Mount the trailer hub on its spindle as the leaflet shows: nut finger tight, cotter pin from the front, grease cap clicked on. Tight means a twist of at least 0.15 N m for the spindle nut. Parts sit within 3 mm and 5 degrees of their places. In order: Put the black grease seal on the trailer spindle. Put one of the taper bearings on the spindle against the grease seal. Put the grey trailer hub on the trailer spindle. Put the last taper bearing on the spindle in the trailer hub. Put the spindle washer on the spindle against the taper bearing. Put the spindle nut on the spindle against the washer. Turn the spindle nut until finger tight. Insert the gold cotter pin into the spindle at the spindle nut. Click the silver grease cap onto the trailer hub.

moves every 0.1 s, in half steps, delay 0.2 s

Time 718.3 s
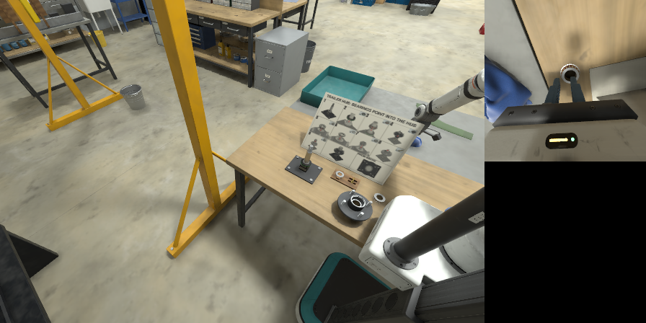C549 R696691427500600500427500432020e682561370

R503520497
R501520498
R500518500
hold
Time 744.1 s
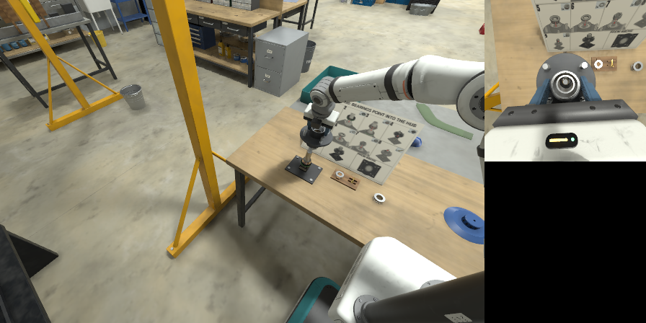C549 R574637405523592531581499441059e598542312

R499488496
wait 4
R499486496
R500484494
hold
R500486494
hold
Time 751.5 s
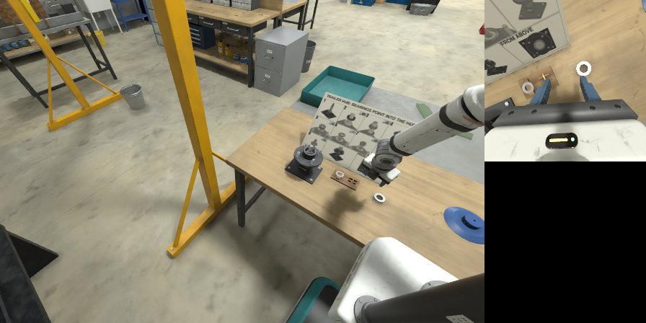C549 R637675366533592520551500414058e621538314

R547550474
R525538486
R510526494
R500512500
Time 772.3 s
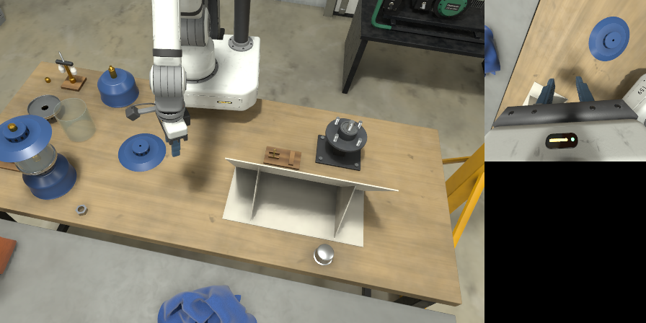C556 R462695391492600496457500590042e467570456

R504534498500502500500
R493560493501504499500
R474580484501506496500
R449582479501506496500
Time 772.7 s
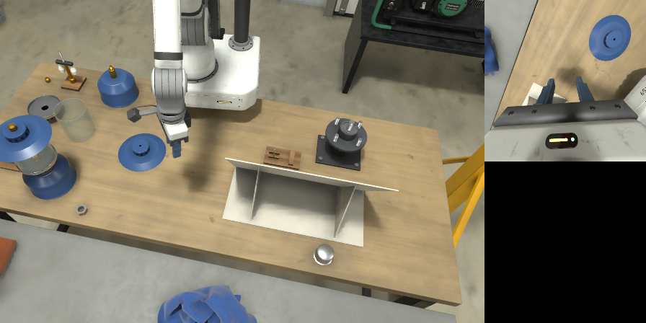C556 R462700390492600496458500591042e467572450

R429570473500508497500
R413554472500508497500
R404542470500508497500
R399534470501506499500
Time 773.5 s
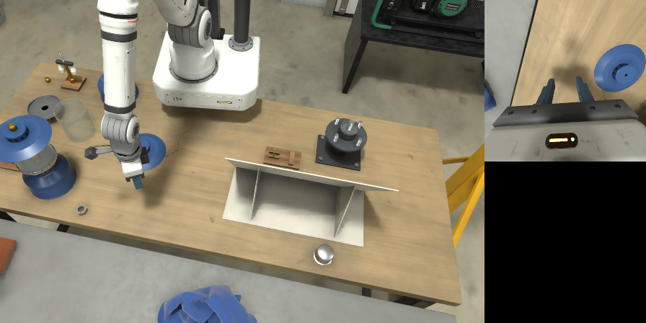C556 R430724379497600499467500594042e446588425

R399526470500506497500
R399528470501506499500
R402530470501506499500
R414532474
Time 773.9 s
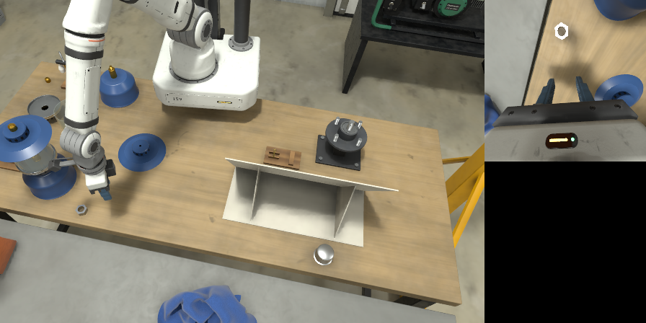C556 R408729372500600500471500596042e432597420

R433534480500504500500
R463530490499502501500
R487524496
R499512501
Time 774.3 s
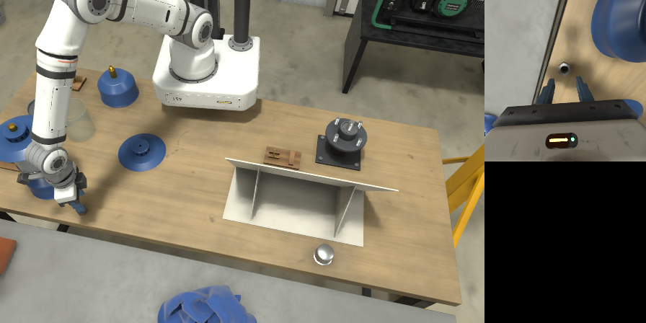C556 R393735367501600501474500597042e424605417

hold
hold
hold
hold
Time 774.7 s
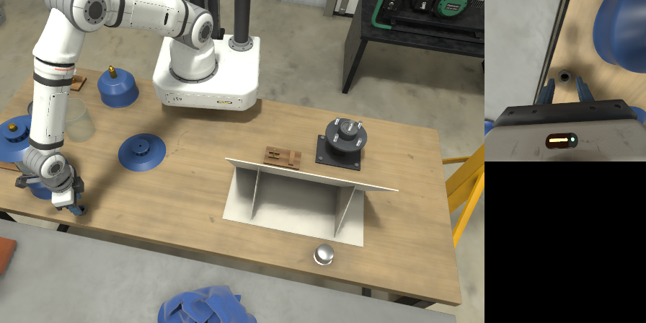C556 R391738367500600500474500597042e423608415

hold
hold
R501500499
hold
R501500499
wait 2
R499508499
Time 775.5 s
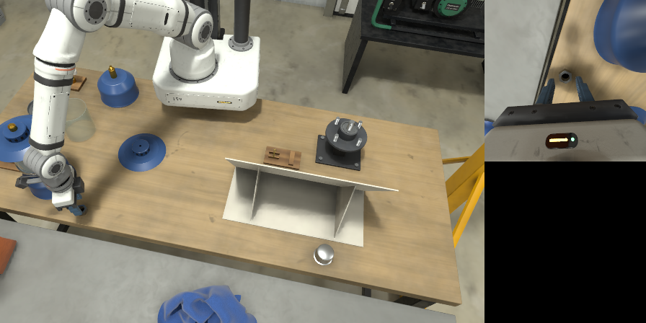C556 R391738367500600500474500597042e423608415

R499516499
R500528500
R500534500
R500528500
R500518500
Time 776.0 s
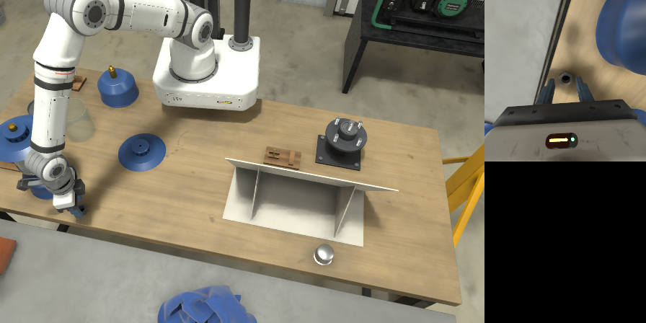C556 R391742366500600500474500597042e422610414

hold
hold
hold
R500500500500500500460
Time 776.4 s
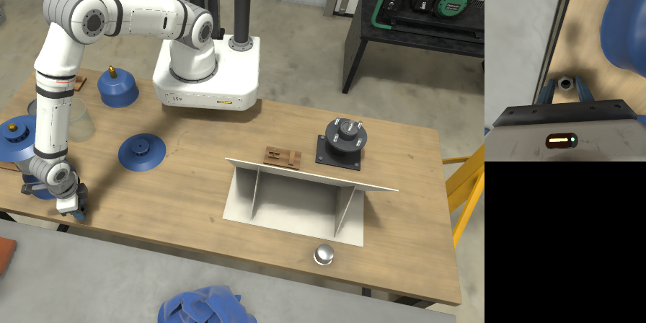C556 R391746366500600500474500597042e421613412

R500500500500500500460
R500500500500500500460
hold
hold
hold
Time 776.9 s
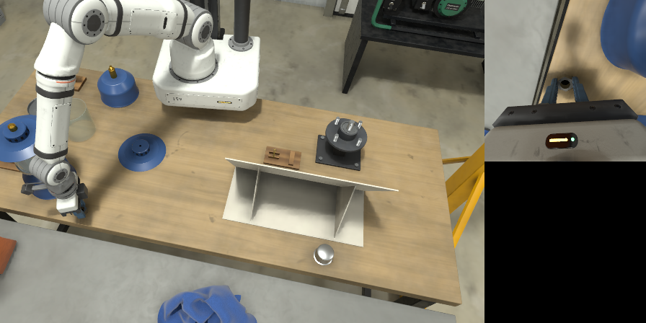C556 R391746366500600500474500597028e421613412

R503492503
R509480505500498500500
R529466513500494500500
R556458526500488500500
R579454533500484500500
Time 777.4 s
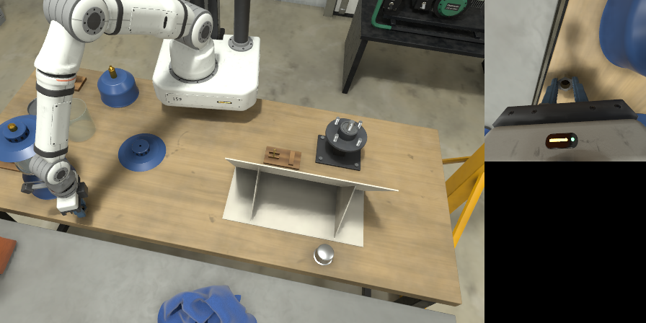C556 R392744367500600500473500596028e423609414

R590456539501482499500
R593460542501482499500
R593462542501484499500
R596464541500484500500
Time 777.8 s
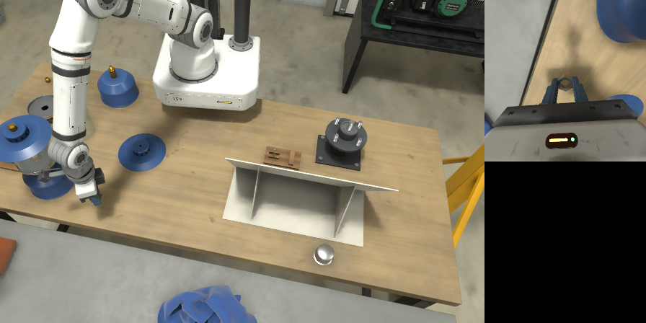C556 R409735374500600500462500593028e434597419

R596466541500484500500
R597468540501484499500
R597470540501484499500
R599472539501484499500
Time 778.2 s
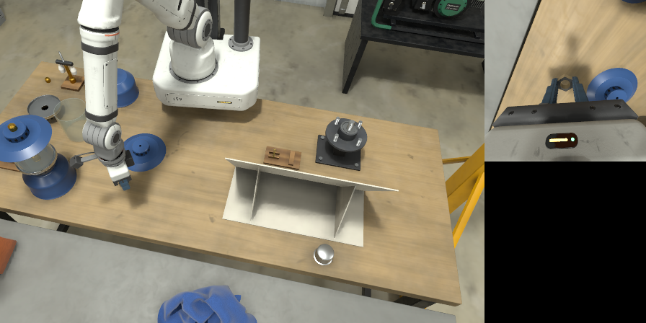C556 R429727383499600500451500587028e447587426

R600472537500484497500
R601472536500486497500
R601474533500484500500
R603476531500484500500
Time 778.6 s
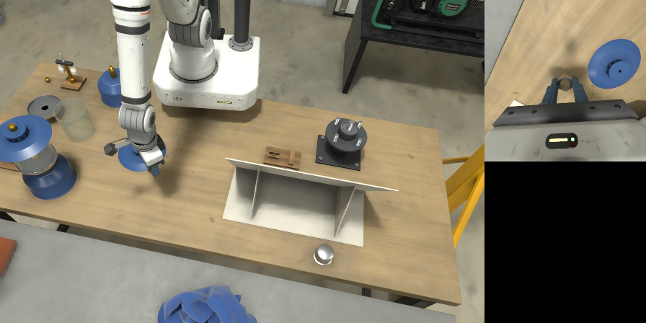C556 R450721392500600500442500581028e459579434

R603478531501484499500
R604480530501486499500
R605480529500484497500
R605482529500484497500
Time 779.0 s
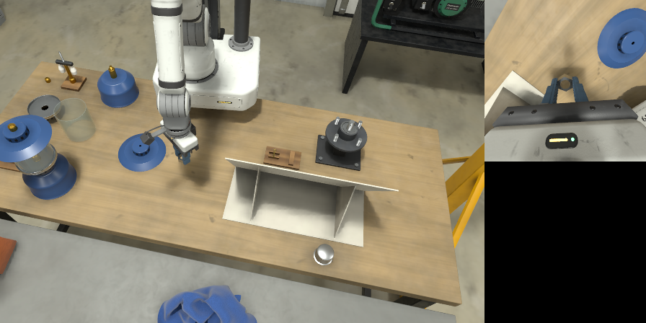C556 R471717399499600500433499574028e471575442

R607482527501484499500
R607484527501486499500
R608484526501486499500
R607484524500484497500
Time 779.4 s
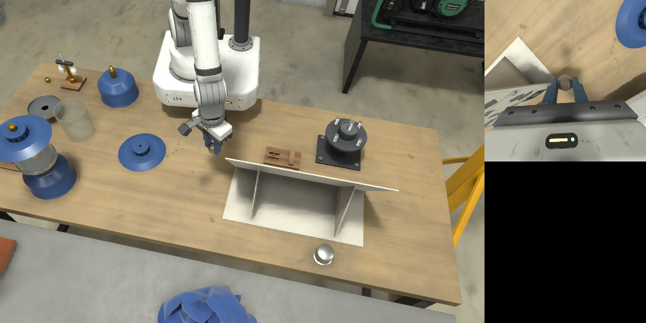C556 R493713405499600500424499565028e480573449

R607484524500484497500
R607484527501484499500
R608484526501484499500
R608484526501486499500
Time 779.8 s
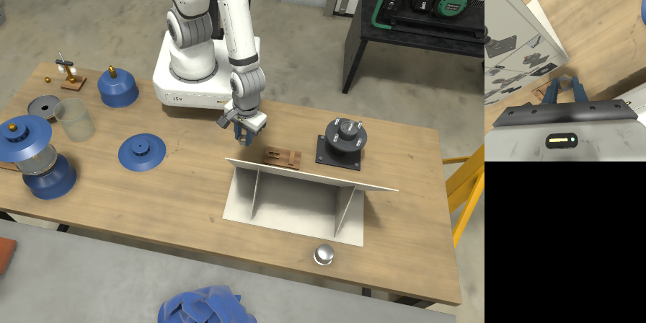C556 R515710411500600499418500557028e489573453

R608484526501486499500
R608484526501484499500
R608484526501484499500
R608484526501484499500
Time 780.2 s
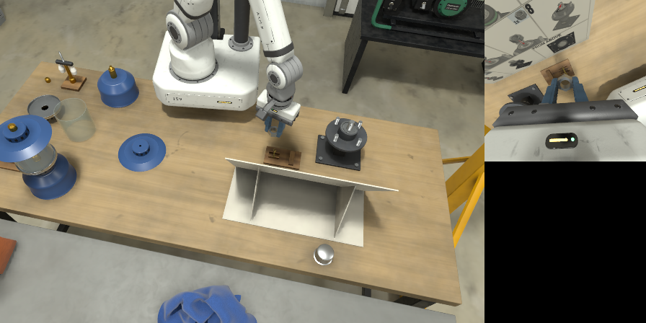C556 R537706416499600500412500547028e498575456

R608486526501484499500
R608486526499486499500
R607484527499486499500
R607484527501482499500
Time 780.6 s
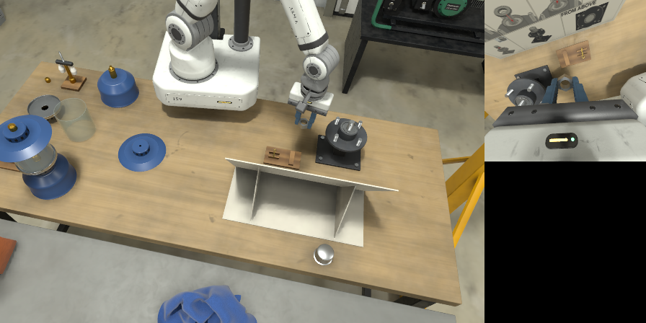C556 R560703422499600500407499536028e508578457

R607486527501480499500
R601492524501482499500
R591498523501488499500
R568506518500494500500
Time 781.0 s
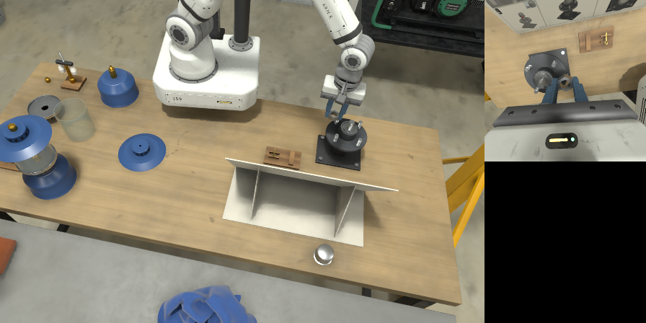C556 R579700427500600500403500525028e516582459

R536514509499498499500
R511516503
hold
hold
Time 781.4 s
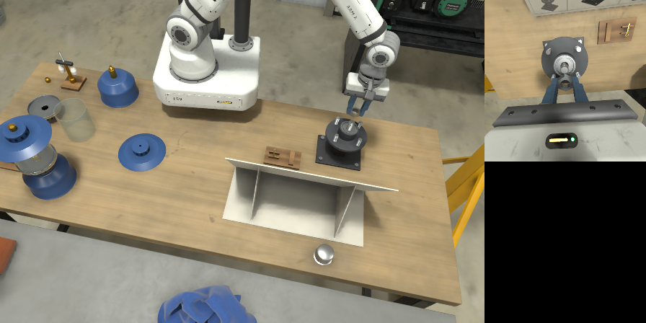C556 R594702431500600500402500520028e525588459

hold
hold
hold
R498502490
R494504480
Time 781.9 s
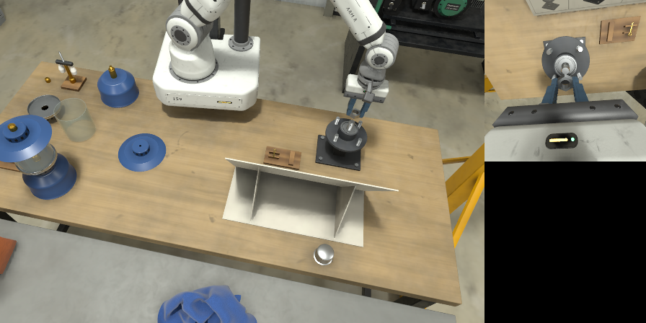C556 R594702431500600500402500520028e525588459

R492510479
R494516483
R497520492
R498522496
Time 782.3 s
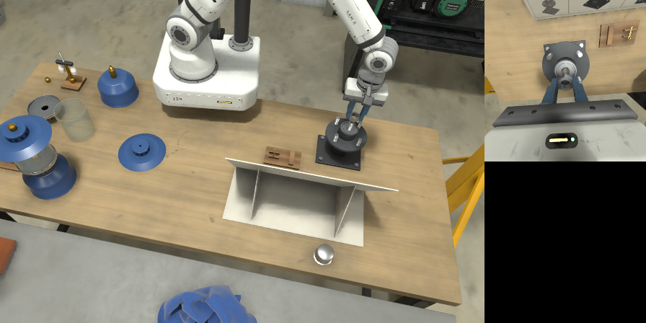C556 R593704427500600500402500520028e526589457

R500524500
R500522500
R500518500
R500510500
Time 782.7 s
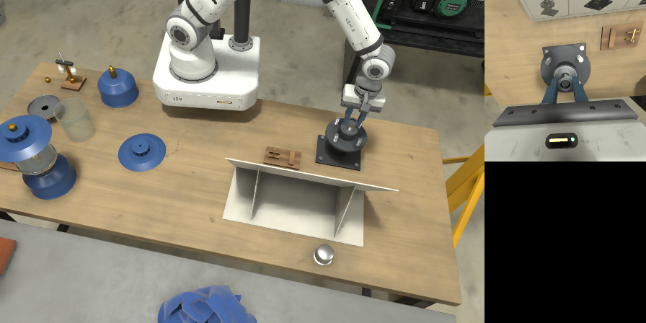C556 R593709427500600500402500520028e528591456

R500504500
hold
hold
R500502500500546500500
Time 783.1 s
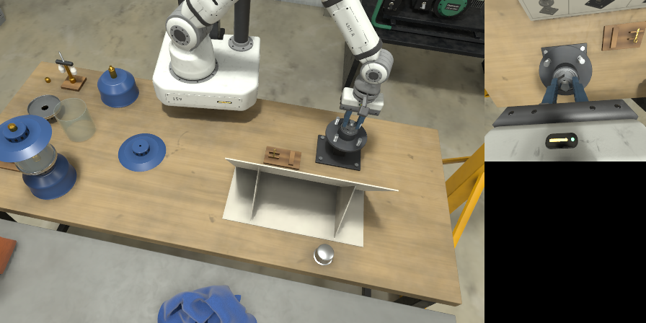C556 R593711427500600500402500520028e529592455

R500502500500592500500
R500502500500612500500
R500502500500614500500
R500502500500614500500
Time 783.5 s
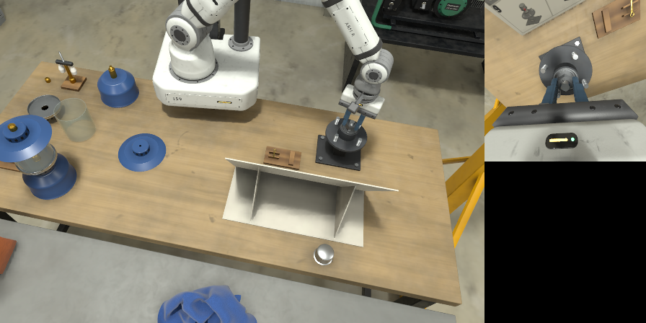C556 R593711427500600500425500566028e529592455

R500502500501614499500
R500502500501614499500
R501502499500614500500
R501502499500614500500
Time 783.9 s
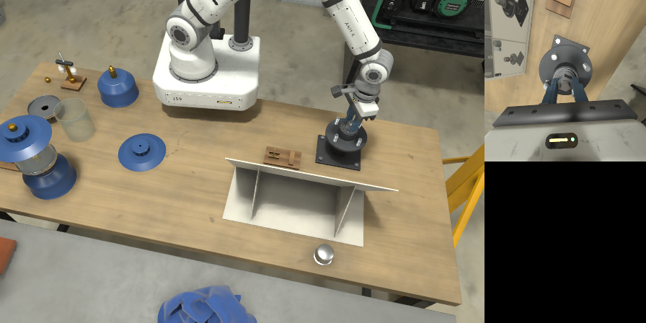C556 R593711427500600500498500600028e529592455

R501502499499614499500
R501502499499614499500
R501502499499614499500
R501502499499614499500
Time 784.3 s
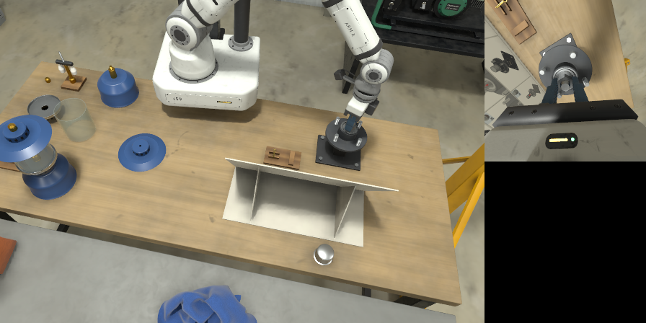C556 R593711427500600500573500569028e529592455

R501502499499612499500
R501502499499612499500
R500502497499614499500
R500502497499614499500
